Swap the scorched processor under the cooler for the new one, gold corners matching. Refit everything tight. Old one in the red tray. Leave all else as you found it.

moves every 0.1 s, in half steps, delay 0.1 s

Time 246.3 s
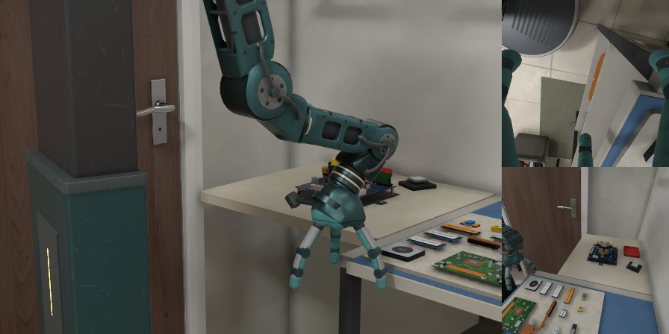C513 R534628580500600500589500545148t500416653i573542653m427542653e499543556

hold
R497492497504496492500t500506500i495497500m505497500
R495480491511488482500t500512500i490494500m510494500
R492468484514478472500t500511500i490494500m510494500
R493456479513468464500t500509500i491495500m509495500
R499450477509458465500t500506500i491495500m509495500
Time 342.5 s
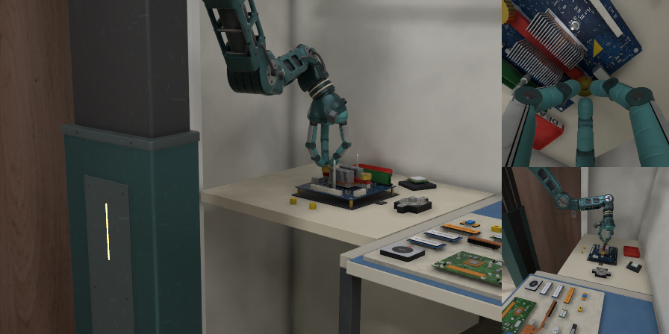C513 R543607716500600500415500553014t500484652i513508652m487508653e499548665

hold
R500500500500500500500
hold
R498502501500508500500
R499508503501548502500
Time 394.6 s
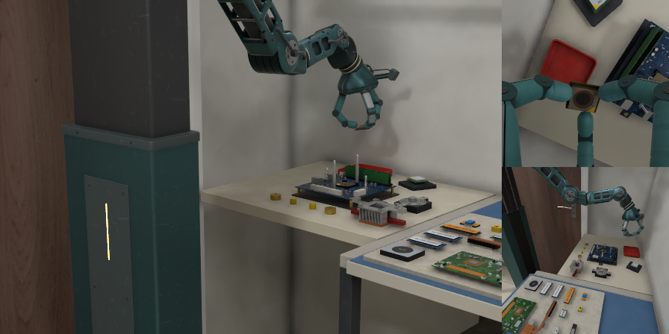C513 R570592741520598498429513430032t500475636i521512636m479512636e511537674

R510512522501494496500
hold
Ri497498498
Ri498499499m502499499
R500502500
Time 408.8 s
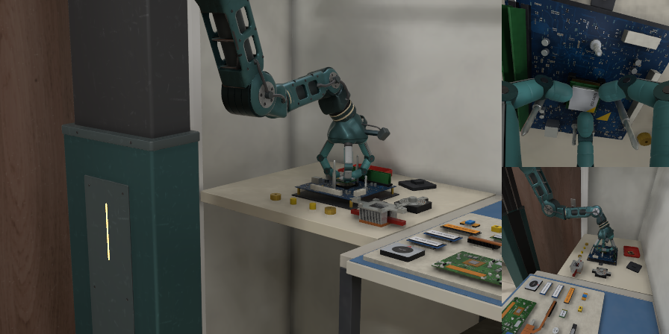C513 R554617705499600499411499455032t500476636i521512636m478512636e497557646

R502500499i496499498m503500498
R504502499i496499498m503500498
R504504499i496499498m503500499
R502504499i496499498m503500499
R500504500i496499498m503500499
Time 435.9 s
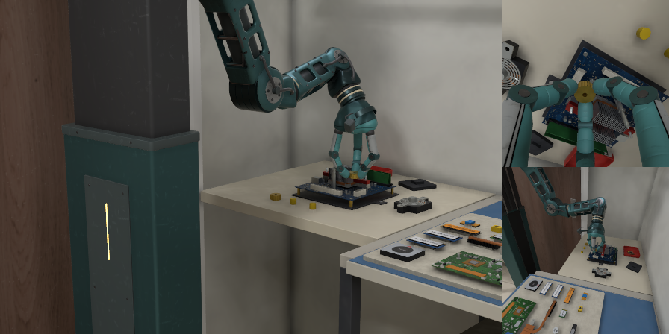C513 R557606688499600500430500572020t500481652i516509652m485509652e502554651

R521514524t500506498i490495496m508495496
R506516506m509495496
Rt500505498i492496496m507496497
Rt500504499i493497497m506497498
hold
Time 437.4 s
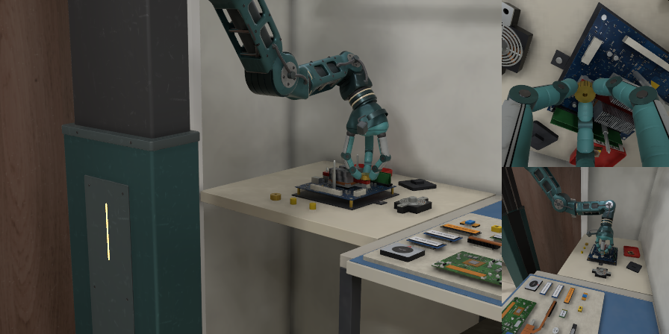C513 R564610695499600500430499572020t500481652i516509652m484509652e509549658

hold
Rt500503499i494498498m505497498
Rt500501499i498499499m502499499
R500502500t500499500i501500500m499500500
Rt500499500i501501500m499501500
R500500500t500498500i502501500m498501500
R500492500
R499484498
R499482498m498501500
R500486500
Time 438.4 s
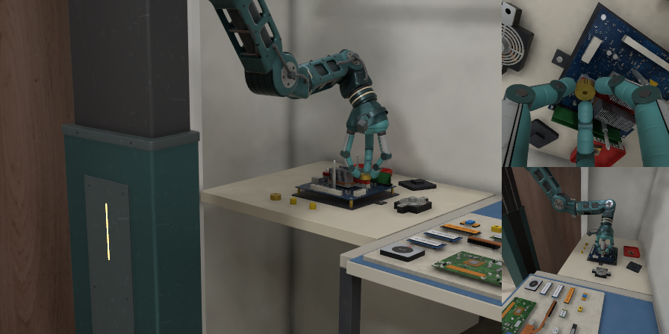C513 R564609695500600500430500572026t500478652i519511653m482510652e508549658

R500492500
hold
hold
R500500500500454500500t500502501i497498500m502499500
R500500500500408500500t500504501i495497500m504498500
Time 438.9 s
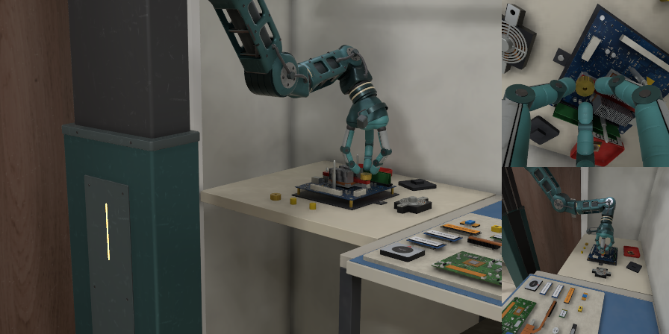C513 R564607695500600500430500572027t500478652i519511653m481511652e508549658

R499500498499392498500t500505500m504498500
R499500498501398497500t500505500m504497500
R502500499501436497500t500508496i490494495m510494495
R502500499t500501500i499499500m502499500
R500500500500496500500
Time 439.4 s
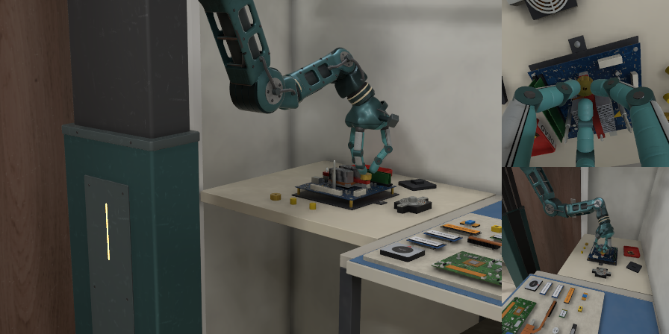C513 R564607695501600500400501499012t500486652i512507652m487507652e501556647

hold
R500500500
R500500500500494500500
R500506500501454502500
R500512500500422500500
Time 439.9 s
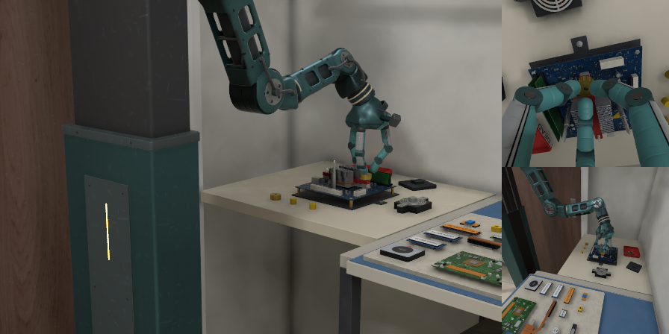C513 R564607695501600500400501495013t500485652i513507653m487508652e501556647

R499514498500478500500
R499512498500560500500
R498514501501604502500
R501512502500618500500i502501501
R501512502498620501500
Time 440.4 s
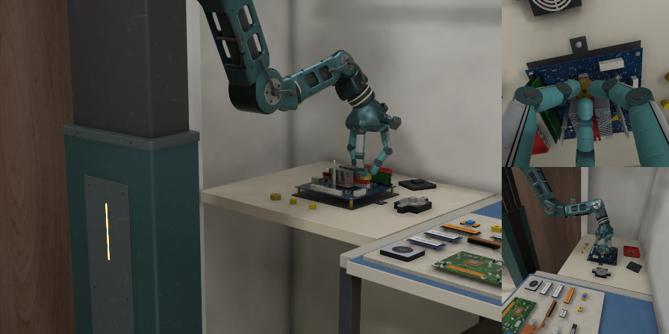C513 R564608695500600501400500505013t500484653i512507652m487508652e501555648

R501512502498622501500
R501510502500622500500t500501500
R502506499498614501500i502501502
R502498499498540501500
R500492500498448501500
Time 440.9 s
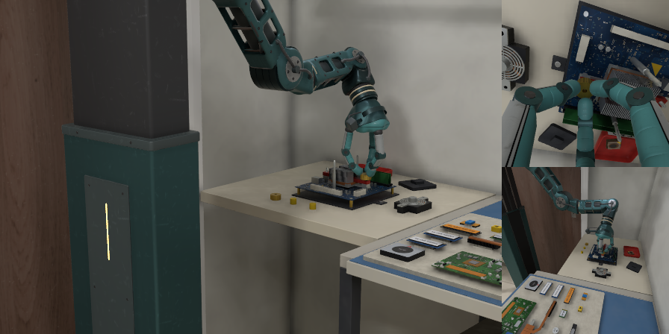C513 R564608695500600502450499587014t500484652i513507652m487508652e513545661

R498492501497396499500
R499494496499384498500
R499496496499382498500t500499500i499499499
R501500497499384498500
R502506499499384498500
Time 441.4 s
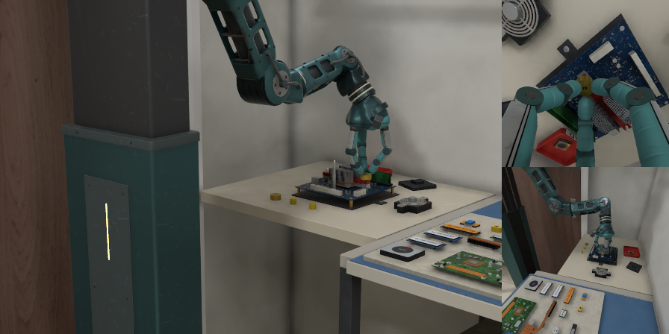C513 R563607695499600500405499531015t500485652i514508653m486508653e504553651

R502512499500390500500
R500512500500454500500
R499512498502544499500
R500512500500600500500
R500512500498618501500
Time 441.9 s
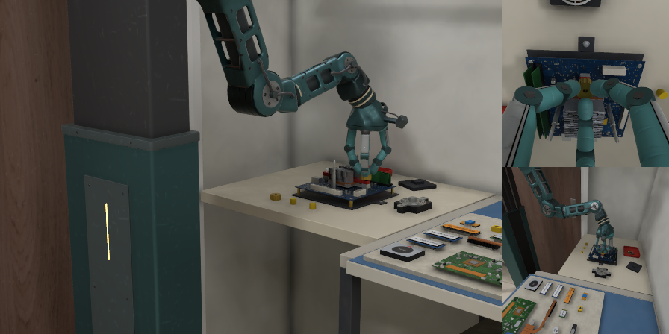C513 R564608695500600500404500471014t500484652i513508652m486508653e500556645

R500512500498620501500t500501500
R500510500500622500500
R500508500498622501500i500500501
R500506500498620501500
R500500500496560501500
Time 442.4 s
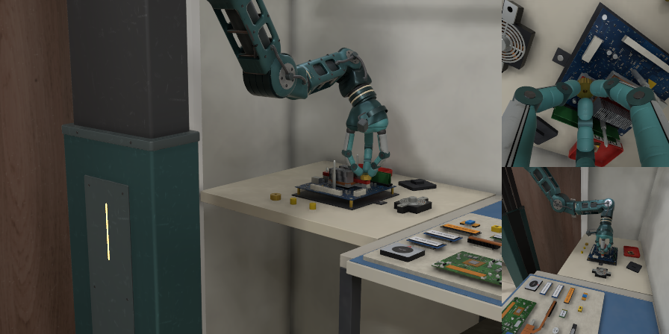C513 R564608695500600502429499570014t500484652i513508652m487508652e509548658

R500492500496464501500i500500501
R500490500497404499500
R499494496499386498500
R499496496499382498500i500500499
R499498496499382498500
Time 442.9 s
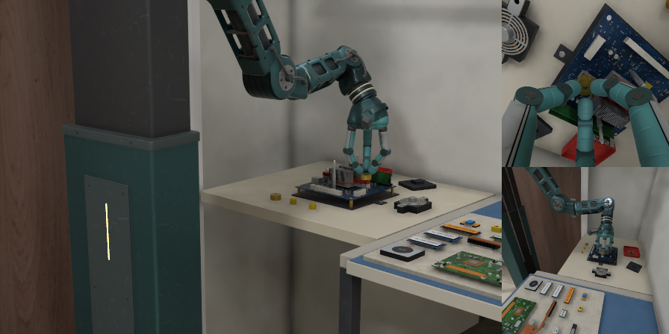C513 R564607695499600501417499555014t500485652i514508653m486508653e506551655

R501504497499384498500
R502512499500386500500
R502514499499438498500
R502512499499528498500
R498512501501592502500
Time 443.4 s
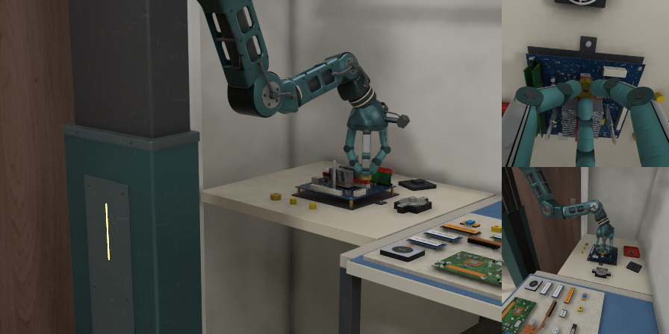C513 R564608695500600500406500465014t500485652i514508652m486508653e500557644

R498512501501616502500t500499500i500500501
R498512501498620501500
R500512500498622501500m501499500
R501510502498622501500
R501508502498620501500i500500502
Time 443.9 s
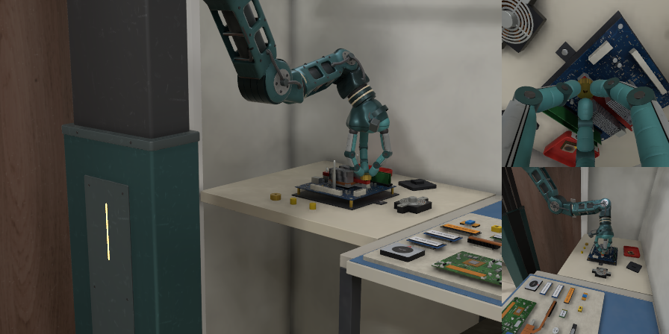C513 R564608695500600502419499559014t500485652i513508652m486508652e506551655

R500502500498576501500t500499501
R500494500496484499500
R500490500497414499500
R499494496497388499500
R499496496497382499500t500501499i499500499
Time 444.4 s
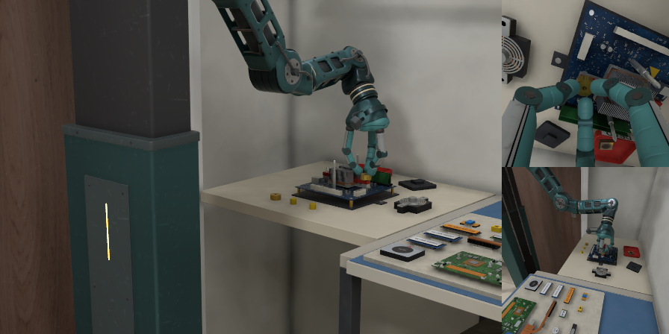C513 R564607696500600501443499582015t500484653i514508654m487507653e509548658

R499498498499382498500
R501502497499384498500i500500499
R501510497500386500500
R502514499500422500500
R502512499501508497500
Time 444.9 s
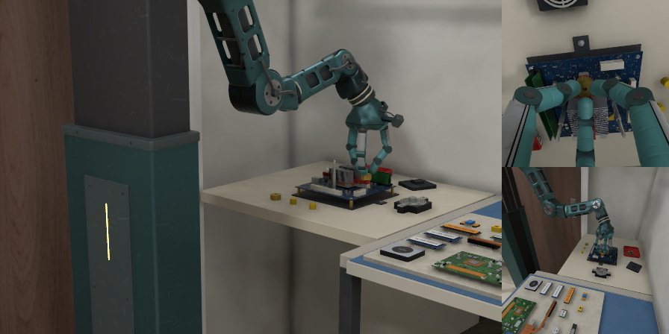C513 R563607695500600500401499486013t500485652i513507652m487507652e500556645

R499512498500582500500
R500514500498614501500
R502512499498620501500m499500500
R502512499498620501500t500500501
R502510499498622501500m499501501
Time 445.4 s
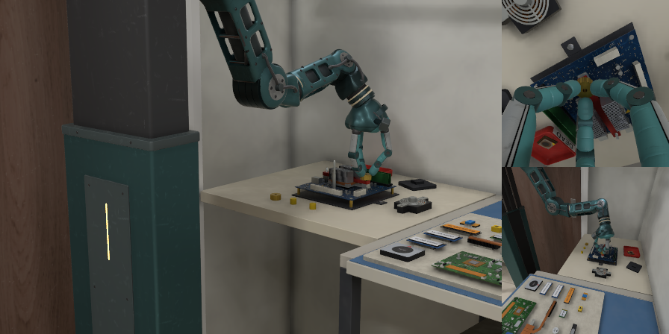C513 R563608695500600501403500524013t500485652i513508652m487507652e504553652

R502508499498622501500t500501500i498499500m501499500
R500504500498592501500t500506498i492496497m507496497
R500496500496504499500t500508496i489494495m511494495
R500492500496424499500t500506497i491495496m508495496
R499492498497390499500t500503498i494497497m505497497
